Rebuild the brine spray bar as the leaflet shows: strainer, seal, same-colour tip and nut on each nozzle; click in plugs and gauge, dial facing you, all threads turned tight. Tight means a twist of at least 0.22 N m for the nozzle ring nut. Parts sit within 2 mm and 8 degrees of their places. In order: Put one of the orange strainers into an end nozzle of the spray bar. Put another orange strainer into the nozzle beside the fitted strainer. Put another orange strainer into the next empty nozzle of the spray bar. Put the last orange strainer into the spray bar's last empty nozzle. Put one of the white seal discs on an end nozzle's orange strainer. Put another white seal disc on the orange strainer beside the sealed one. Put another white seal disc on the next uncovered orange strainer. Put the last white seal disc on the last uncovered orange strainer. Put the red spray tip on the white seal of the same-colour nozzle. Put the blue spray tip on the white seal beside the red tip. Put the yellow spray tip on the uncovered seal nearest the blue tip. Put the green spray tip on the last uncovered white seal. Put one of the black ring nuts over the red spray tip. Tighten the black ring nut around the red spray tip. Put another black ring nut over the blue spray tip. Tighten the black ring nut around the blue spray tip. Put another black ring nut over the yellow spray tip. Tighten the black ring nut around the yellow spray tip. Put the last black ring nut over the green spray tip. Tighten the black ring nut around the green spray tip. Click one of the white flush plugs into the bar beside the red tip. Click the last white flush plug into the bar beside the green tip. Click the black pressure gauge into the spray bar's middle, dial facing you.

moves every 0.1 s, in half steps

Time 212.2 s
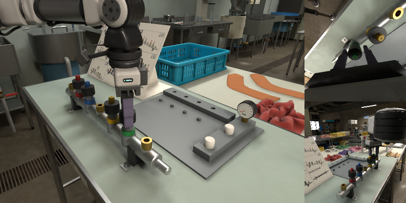C526 R487562351500600500480500598049e403506383

R500500500500426500500
R500500500500388500500
R500500500500374500500e500492498
R500500500500372500500
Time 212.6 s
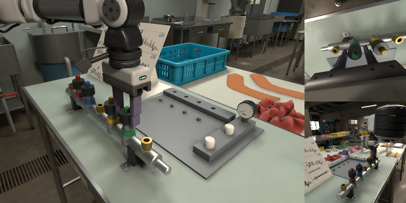C526 R487562351500600500424500565049e402504383

R498500500500372500500
R498498500502370500500e496488500
R500500500502370500500
R502500500500372500500
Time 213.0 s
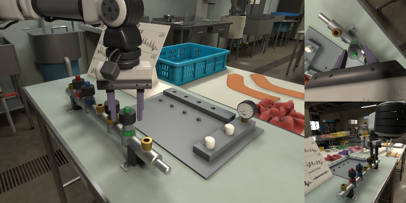C526 R487562351500600501402500481049e402502383

R500502500500372500500
R498500500500372500500
R498500500500372500500
R500500500500372500500e500488498
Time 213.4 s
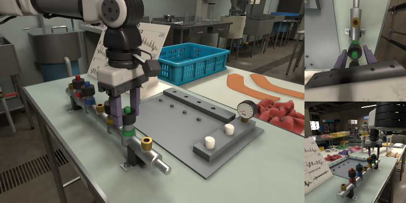C526 R487562351500600500443500418049e402498383

R500500502502372500500
R500500502502372500500
R500500500500372500500
R500500500500370500500e498486498
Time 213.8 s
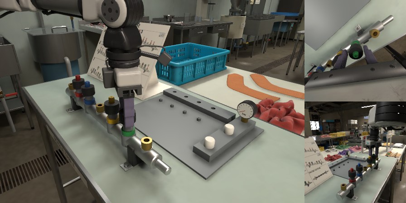C526 R487562351500600500539500408049e402495382

R500500500500370500500
R500500500502372500500
R500498500502372500500
R500498500500372502500e500482498
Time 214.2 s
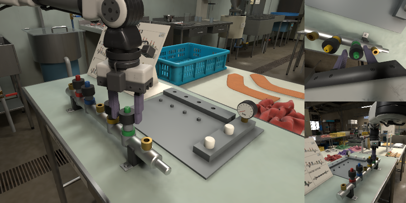C526 R487562351500600501596500473049e402491382

R500500500500372500500
R500502500500398500500
R498500500500446500500
R500500500500484500500
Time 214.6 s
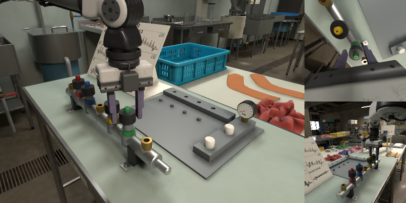C526 R487562351500600500592500539049e402488381

R500500500
hold
R500500500500500500475
hold
R500500500
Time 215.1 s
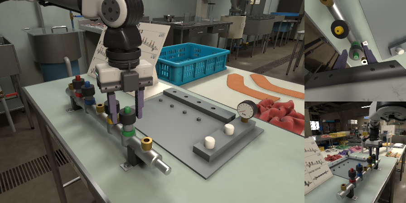C526 R487562351500600500592500540049e402488381

hold
hold
hold
R498500498500508502500
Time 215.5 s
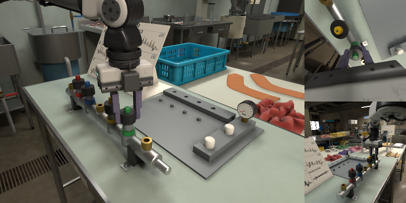C526 R487562351501600500592499540037e403488381

R498500498500550502500
R498500498500596500500
R496500498498624500500e496526504
R496500498498630502500
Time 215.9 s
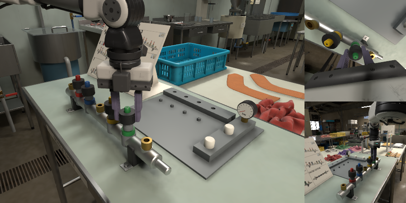C526 R487562351501600500597500477037e403490381

R496500498500630500500
R494500497498630500500
R494500497498630502500e496526504
R494500499498630502500
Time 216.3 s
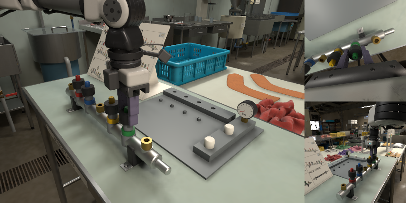C526 R488562351501600500543500410037e403495382

R494500499498630502500
R492500501498630502500
R492500501498630502500
R492500503498630502500
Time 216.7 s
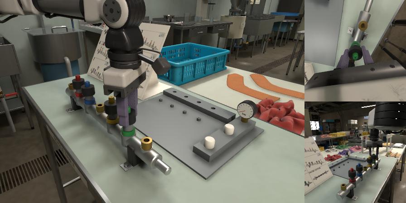C526 R488562350501600500456501410037e403498383

R494500503498630502500
R494500503500630502500
R493500505500630502500
R495500506500630502500e496518502
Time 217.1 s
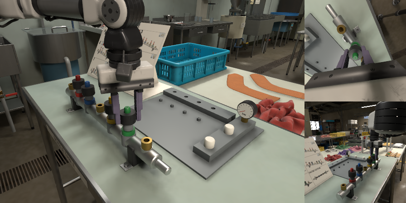C526 R487562350501600500402501478037e403501383

R495500506500630502500
R497500506500630502500
R497500506500628502500
R499500506500628502500
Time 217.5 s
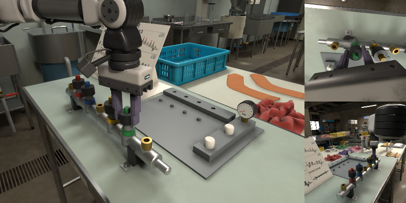C526 R487562350501600500422500562037e402504383

R499500506500630500500
R501500506500622500500
R502500504500580500500e504512500
R502500504500534500500
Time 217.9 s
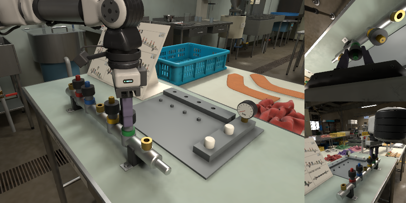C526 R487562350500600500478500598037e402506383

hold
hold
R502500502500500500512
hold
hold
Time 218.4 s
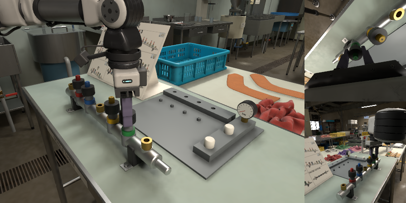C526 R487562350500600500479500598040e402506383

R502500502
R502500500500492500500
R500500500500450500500
R500500500500404500500
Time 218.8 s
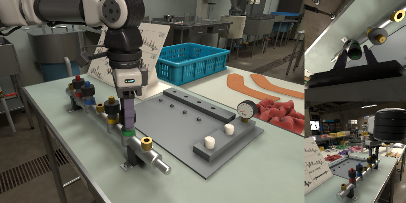C526 R487562351500600500467500595049e403506383

R500500500500378500500
R500500500500374500500e502492498
R500500500502372500500
R500500500502372500500
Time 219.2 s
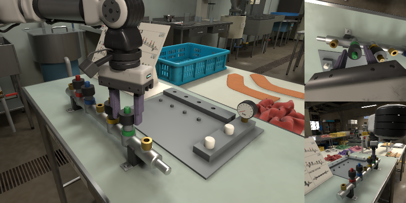C526 R487562351500600500407500537049e402503383

R498500500500372500500
R500500500500372500500e498492500
R500500502500370500500
R500500500500370500500
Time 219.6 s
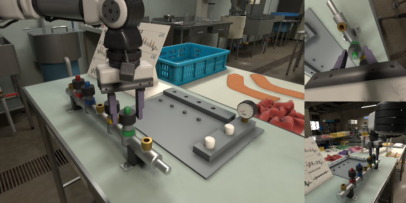C526 R487562351500600500413500451049e402501383

R498500500500372500500
R500500500502372500500
R500500500502372500500e504488498
R500500500500372500500
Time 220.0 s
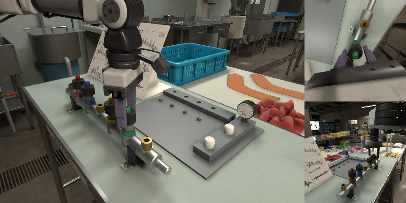C526 R487562351500600500484501401049e402498383

R500500500500372500500
R500500502500372500500
R500500500502372500500
R498500500502370500500e500486498
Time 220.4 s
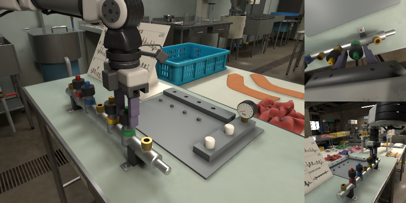C526 R487562351500600500558500419049e402494382

R500498500500370500500
R500500500500372500500
R500500500500372500500
R500500500502380500500
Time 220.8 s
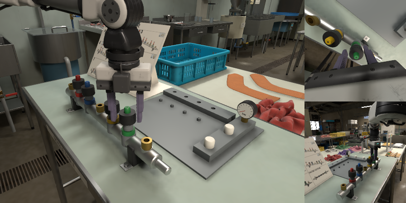C526 R487562351500600500600500506049e402491382

R500500500500422500500
R500500500500468502500
R500500500
R500500500500500500500
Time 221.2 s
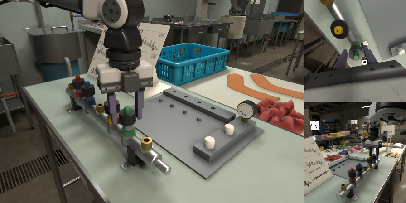C526 R487562351500600500592500540049e403489381

hold
R500500500500500500475
hold
hold
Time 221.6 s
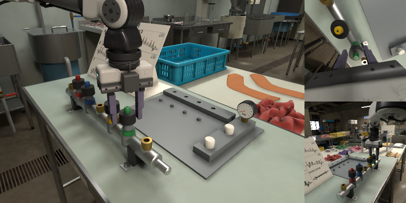C526 R487562351500600500592500540049e403489381

hold
hold
hold
R498500498500528500500
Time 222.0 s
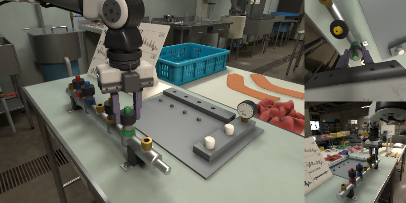C526 R487562351500600500592500540037e403489381

R498500498500574500500e496518504
R498500498498612500500
R496500498498628500500
R496500498498630500500
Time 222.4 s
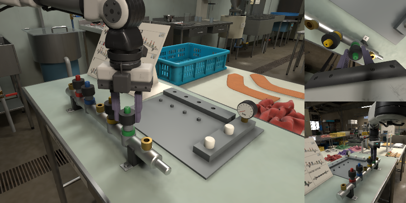C526 R487562351500600500597500477037e403492382

R494500497498630500500
R494500497498630500500
R494500499498630500500e492526501
R494500499498630502500
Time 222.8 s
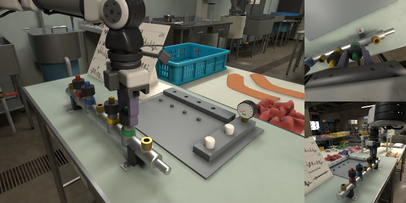C526 R488562351501600501543500410037e403496382

R492500499498630502500
R492500501498630502500
R492500501500630502500
R492500503500630502500
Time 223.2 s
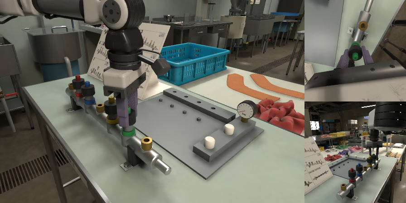C526 R488562350501600500456501410037e403499383

R494500503500630502500e496520502
R493500505500630502500
R493500505500630502500
R495500506500630502500
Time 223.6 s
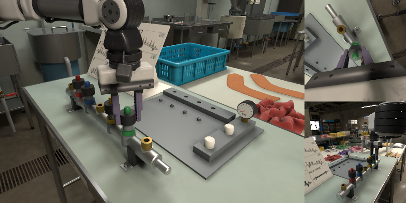C526 R488563350501600500405501467037e402502383

R495500506500630502500
R497500506500628502500
R497500506500628500500
R499500506500630500500e502516500
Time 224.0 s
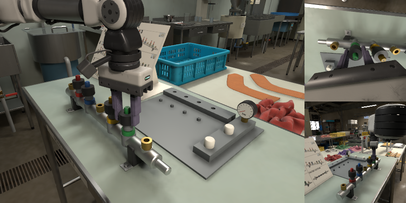C526 R487563350500600500421501562037e402504383

R499500506500630500500
R502500504500602500500
R502500504500556500500
hold
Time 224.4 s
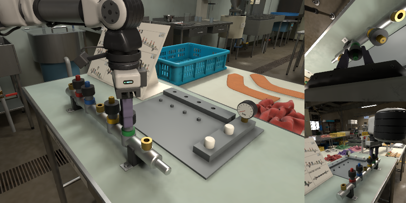C526 R487563350500600500478500598037e402506383

hold
hold
R502500502500500500512
hold
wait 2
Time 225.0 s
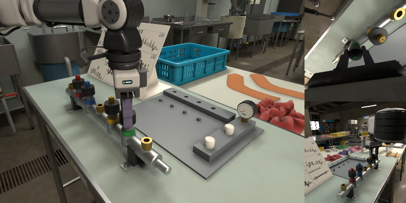C526 R487563351500600500479500598045e402506383

hold
hold
R500500500500474500500
R500500500500430500500
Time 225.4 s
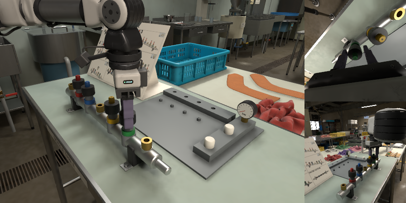C526 R487563351500600500474500597049e402506383

R500500502500392500500
R500500500500378500500
R500500500502376500500e502496500
R500500500502378500500
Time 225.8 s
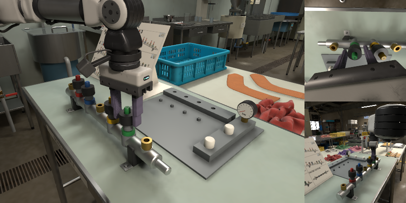C526 R487563351500600500413500550049e402504383

R500500500500378500500
R500500500500376500500
R500498500500376500500
R500500500500376500500
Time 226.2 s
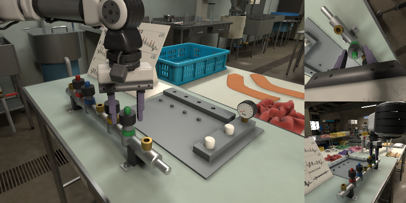C526 R487563351500600500403500477049e402502383

R500500500500378500500
R498500500500378500500
R500500500502376500500e500492500
R500500500502376500500
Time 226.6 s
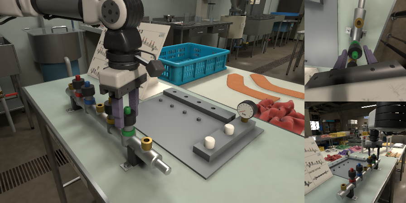C526 R487563351500600500463500407049e402499383

R500500500500376500500
R498500500500378500500
R498500502500378500500
R500500500502378500500
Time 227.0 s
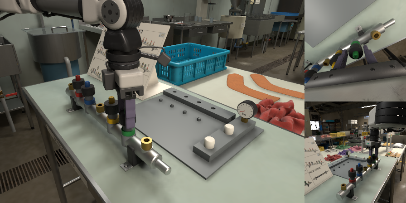C526 R487563351500600500546500411049e402496382

R500500500502376500500
R500500500500376500500e500490498
R500500500500376500500
R500500500500376500500
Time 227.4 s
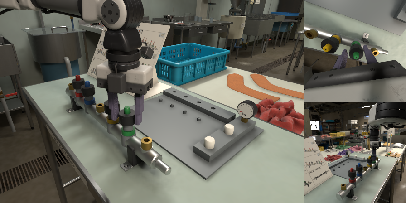C526 R487563351500600500597500477049e402493382

R500500500500402500500
R500500500500448500500
hold
hold
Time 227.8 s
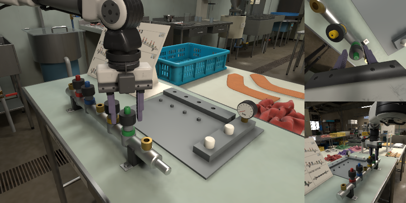C526 R487563351500600500598500522049e402491382

hold
R500500500500500500475
hold
hold
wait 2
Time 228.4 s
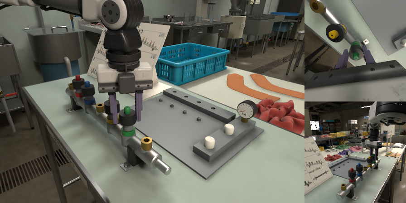C526 R487563351501600500598499521038e402491382

hold
hold
hold
R496498500500528502500
R496500500500574502500
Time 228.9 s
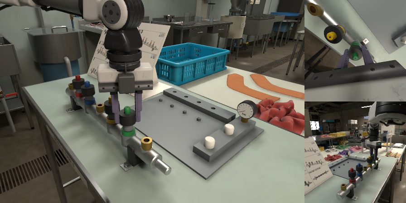C526 R487563351501600500600499509037e402491382

R496500500500612502500
R496500500500626502500e500520504
R496500500500628500500
R494500499500628500500
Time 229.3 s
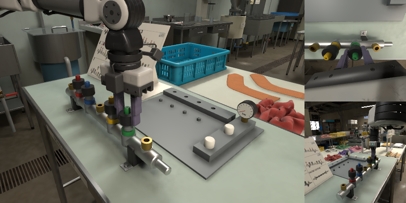C526 R488563351501600500573500431037e403495382

R494500499500630500500
R494500499500630502500
R494500499500628502500e494520503
R494500501500628502500
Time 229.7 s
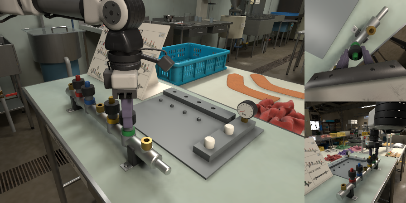C526 R488563350501600500493500400037e403498383

R492500501500628502500
R494500503500630502500
R494500503500630502500
R494500503500628502500
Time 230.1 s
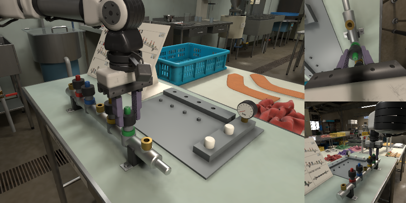C526 R488563350501600500418501443037e403500383

R495500506500628502500e496516502
R495500506500628502500
R495500506500628502500
R497500506500628502500
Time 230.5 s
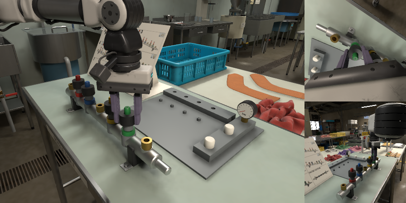C526 R487563350501600500404501527037e402503383

R497500506500628502500
R499500506500628500500e500512500
R499500506500616500500
R500500504500592500500
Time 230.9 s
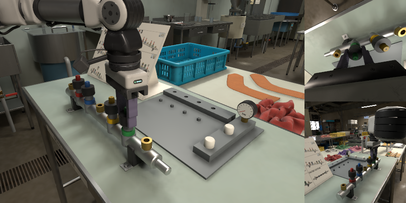C526 R487563351500600500453500589038e402505383

R500500504500574500500
R498500502500568500500
R496500502500554500500
R498500502500530500500
